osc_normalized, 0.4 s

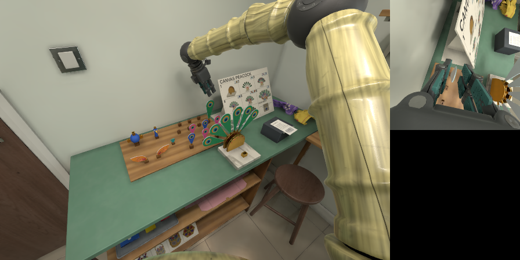R 935 -78 228, 26 -43 -87, -86 -51 0, 26. Base. Head 0 39. Camera 136 0 597, 78 0 -63, 0 -100 0

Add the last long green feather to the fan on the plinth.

[0.006, 0.005, -0.035, 0.004, 0.003, -0.014, 0.54, 0.000, 0.000, 0.000, 0.000, 0.000]
